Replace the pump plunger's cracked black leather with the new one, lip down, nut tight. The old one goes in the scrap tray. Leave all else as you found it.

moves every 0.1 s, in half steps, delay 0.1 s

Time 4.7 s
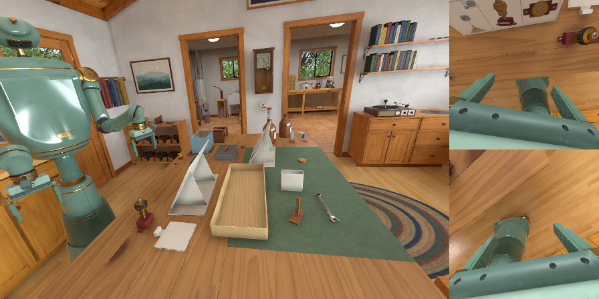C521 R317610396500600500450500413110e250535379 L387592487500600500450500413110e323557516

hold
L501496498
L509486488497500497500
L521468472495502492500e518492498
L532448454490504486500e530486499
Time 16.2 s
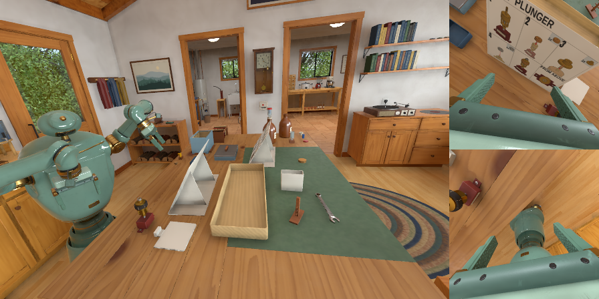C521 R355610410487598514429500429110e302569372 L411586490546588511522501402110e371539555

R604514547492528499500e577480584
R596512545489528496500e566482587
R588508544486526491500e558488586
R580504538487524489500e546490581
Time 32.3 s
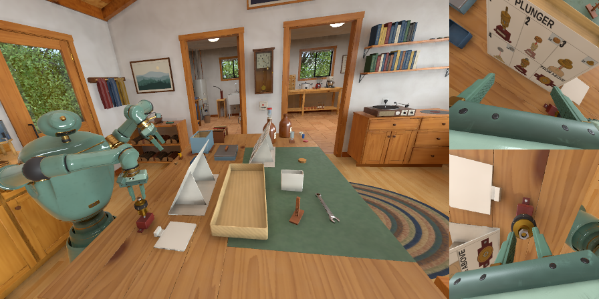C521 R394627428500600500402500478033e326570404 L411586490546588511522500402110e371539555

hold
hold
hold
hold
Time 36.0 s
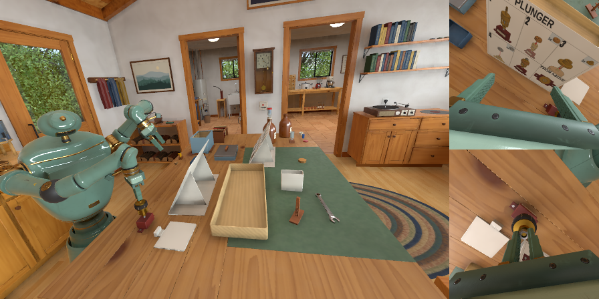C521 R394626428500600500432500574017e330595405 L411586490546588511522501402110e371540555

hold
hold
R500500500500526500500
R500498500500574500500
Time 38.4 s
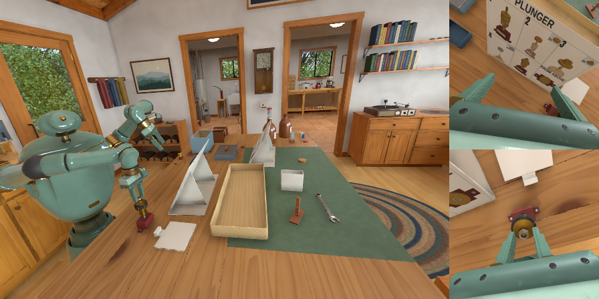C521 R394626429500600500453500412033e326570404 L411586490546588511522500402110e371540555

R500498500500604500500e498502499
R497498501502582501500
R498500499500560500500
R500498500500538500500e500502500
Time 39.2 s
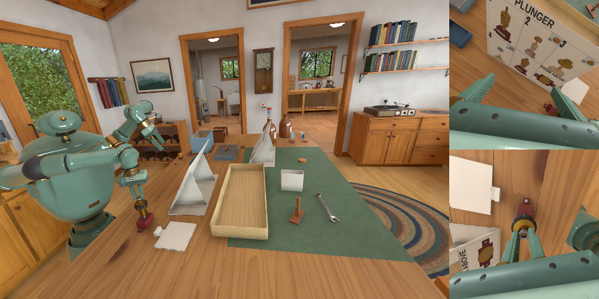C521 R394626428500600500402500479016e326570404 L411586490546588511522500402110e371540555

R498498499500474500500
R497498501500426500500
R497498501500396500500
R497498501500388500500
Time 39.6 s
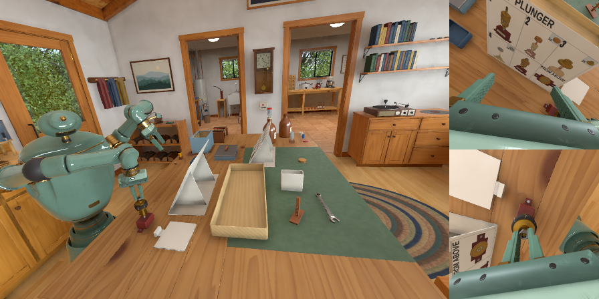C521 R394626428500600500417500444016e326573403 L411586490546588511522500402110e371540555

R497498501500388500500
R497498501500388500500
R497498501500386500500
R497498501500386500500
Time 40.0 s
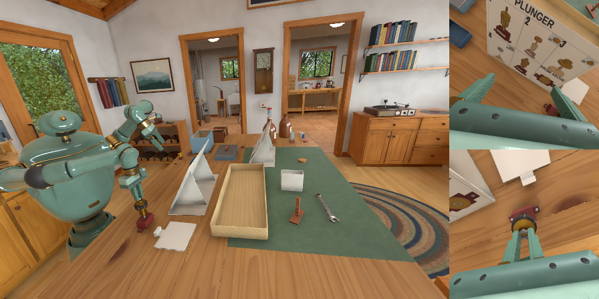C521 R394626428500600500489500401016e327579401 L411586490546588511522500402110e371540555

R497498501500388500500
R497498501500388500500
R497498501500388500500
R497498501500388500500
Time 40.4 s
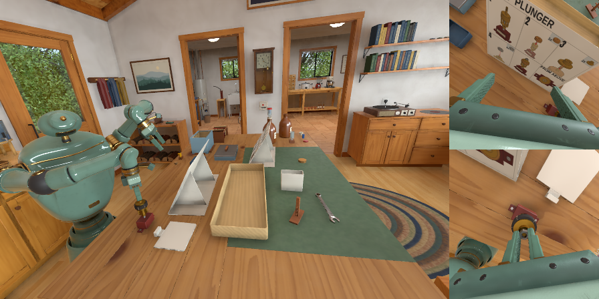C521 R394626428500600500569500428016e328585402 L411586490546588511522500402110e371540555

R497498501500386500500
R497498501500386500500
R497498501500388500500
R497498501500388500500
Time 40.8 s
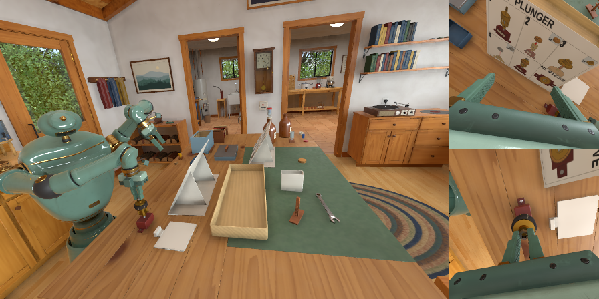C521 R394626428500600500600500506016e329591403 L411586490546588511522500402110e371540555

R497498501500388500500
R497498501500388500500e502514507
R497498501500386500500e501504503
R497498501500386500500e501498498
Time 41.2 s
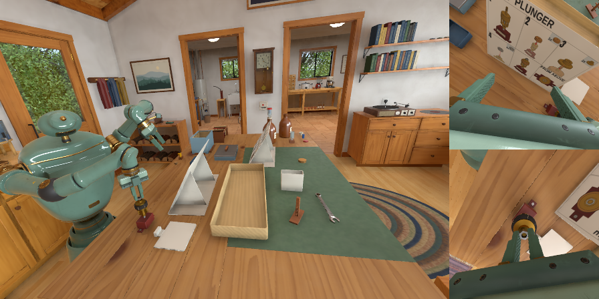C521 R394626428500600500559500580016e329594405 L411586490546588511522500402110e371540555

R497498501500388500500e500500500
R497498501500388500500e500500500
R497498501500388500500e500498500
R497498501500388500500e500498500
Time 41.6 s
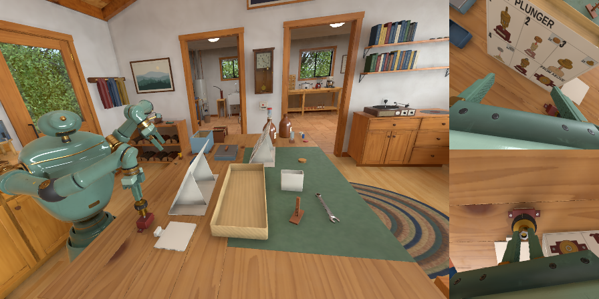C521 R394626428500600500477500597016e329594405 L411586490546588511522500402110e371540555

R497498501500412500500
R497498501500458500500
hold
hold
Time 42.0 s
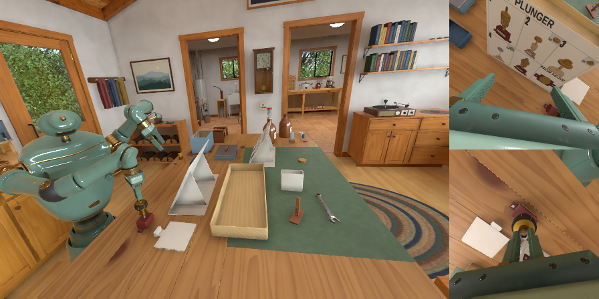C521 R394626428500600500432500573016e329594405 L411586490546588511522501402110e371539555

R497498501500500500517
hold
hold
R500498500
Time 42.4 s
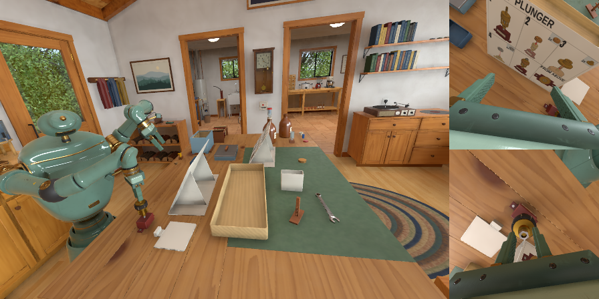C521 R394626428500600500432500573033e329594405 L411586490546588511522500402110e371539555

R500498500500510500500
R500498500500550500500
R498498499500594500500
R498498499500612500500
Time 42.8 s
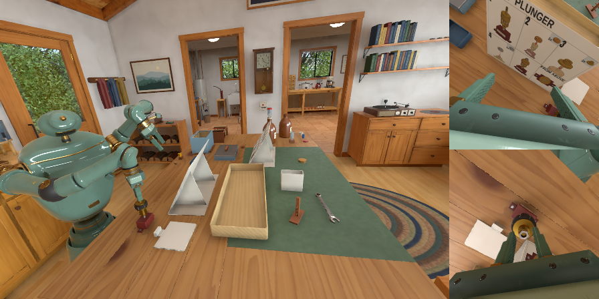C521 R394626428500600500454500589033e329592404 L411586490546588511522500402110e371539555

R498500499500614500500
R499498502500616500500
R499498502500616500500
R498498499500614500500
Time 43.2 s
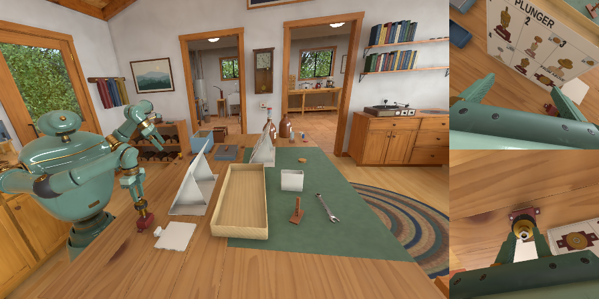C521 R394626429500600500540500592033e328586402 L411586490546588511522500402110e371539555

R498498499500614500500
R498498499500614500500e495468496
R498498499500614500500
R500498500500616500500
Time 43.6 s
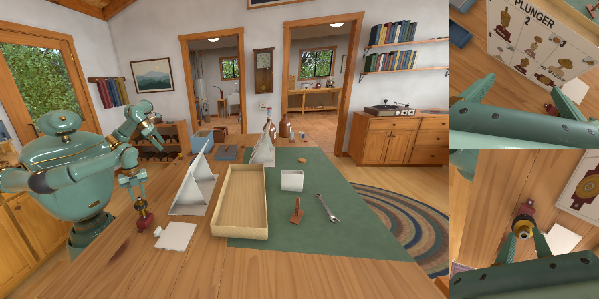C521 R394626428500600500596500527033e327580402 L411586490546588511522500402110e371540555

R499498502500616500500
R497498501500614500500
R497498501500614500500
R498498499500614500500e493468506
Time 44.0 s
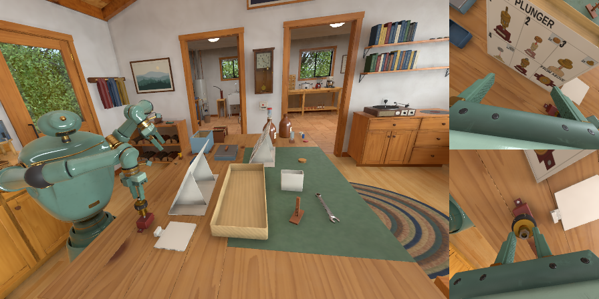C521 R394626428500600500582500442033e327574402 L411586490546588511522500402110e371540555

R500498500500614500500
R500498500500616500500
R497498501500616500500e496492500
R497498501500614500500e499502497
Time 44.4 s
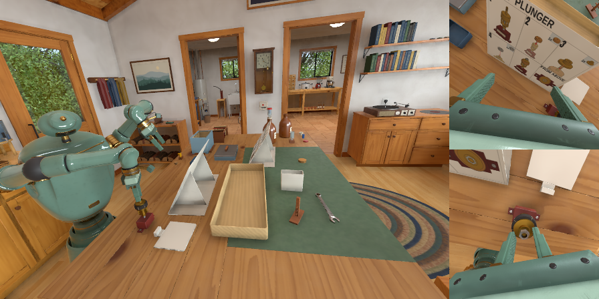C521 R394626428500600500506500400033e326570404 L411586490546588511522500402110e371540555

R500500500500614500500e498502499
R500498500500616500500e502502501
R500498500500612500500
R498498499500594500500e499502497
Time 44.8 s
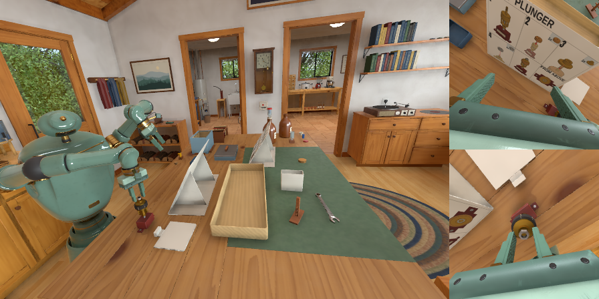C521 R394626428500600500427500432033e326569404 L411586490546588511522501402110e371540555

R497498501501572498500
R497500501500548500500
R500498500500528500467
R500498500500514500500
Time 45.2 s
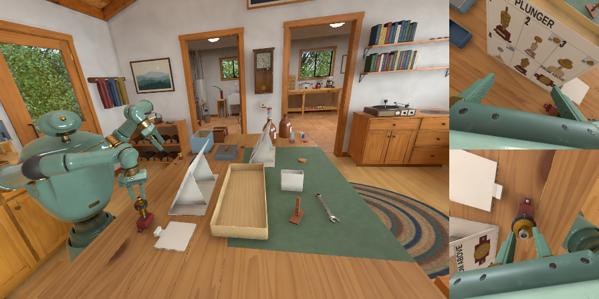C521 R394626428500600500403500475033e326569404 L411586490546588511522500402110e371540555

hold
hold
R498500499500492500500
R498500499500452500500
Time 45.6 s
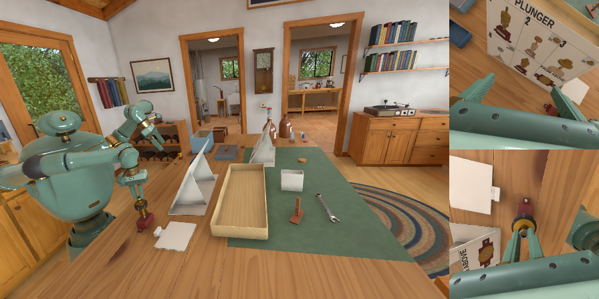C521 R394626429500600501403500478016e326569404 L411586490546588511522500402110e371540555

R498498499500412500500
R498498499500394500500
R498498499500390500500
R498498499500392500500
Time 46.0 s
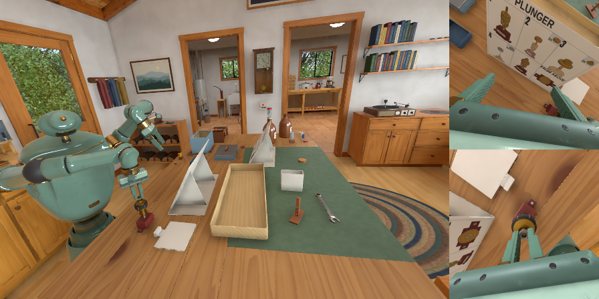C521 R394626428500600500437500422016e327574402 L411586490546588511522500402110e371540555

R498498499500392500500
R497498501500392500500
R499498502501392498500
R499498502500392500500
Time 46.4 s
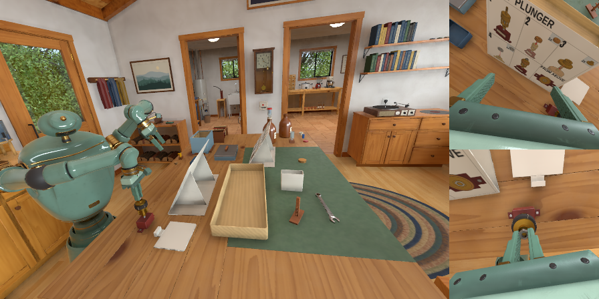C521 R394626428500600500516500401016e327580401 L411586490546588511522500402110e371540555

R497498501500392500500
R497498501500392500500
R497498501500392500500
R497498501500390500500
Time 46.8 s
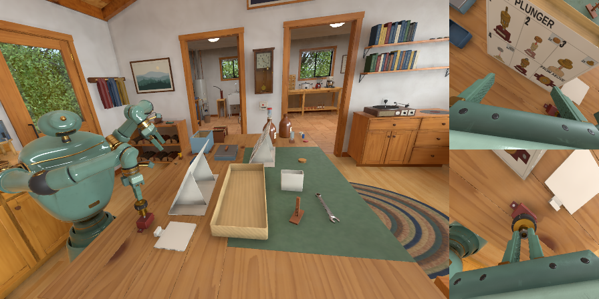C521 R394626428500600500584500445016e328586402 L411586490546588511522500402110e371540555

R497498501500390500500
R497498501500392500500
R497498501500392500500
R497498501500392500500
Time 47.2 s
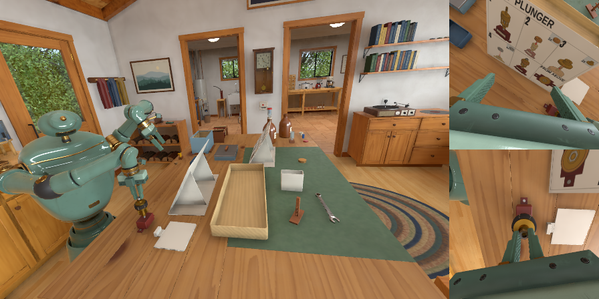C521 R394626428500600500597500526016e329591403 L411586490546588511522500402110e371540555

R497498501500392500500
R497498501500392500500e502508505
R497498501500392500500e500498500
R497496501500392500500e500498500
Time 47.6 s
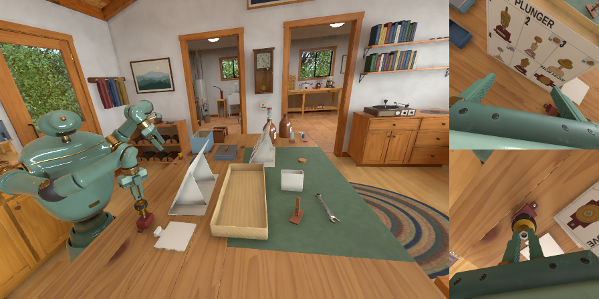C521 R394626428500600500545500589016e329593405 L411586490546588511522500402110e371539555

R497496501500392500500e500498500
R497492501500390500500e500494500
R498492499500398500500e500496500
R500496500500438500500e500498500
